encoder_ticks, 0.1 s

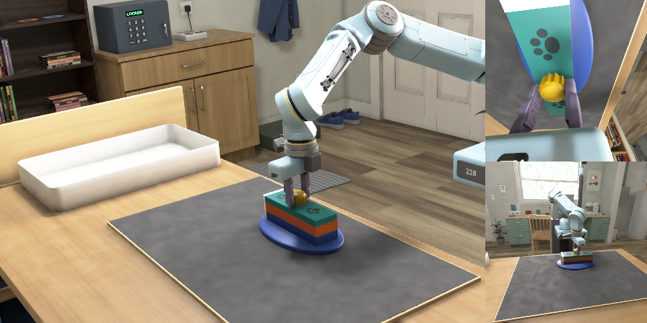R joints 30 62 48 71 156 -78 127, 693 -78 900, 0 0 -100, -100 -9 0, 35. Torso joints 518. Camera 1510 968 1437, -51 -80 -33, -82 56 -8
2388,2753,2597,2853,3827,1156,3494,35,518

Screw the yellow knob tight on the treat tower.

2349,2725,2515,2854,3888,1198,3743,29,518
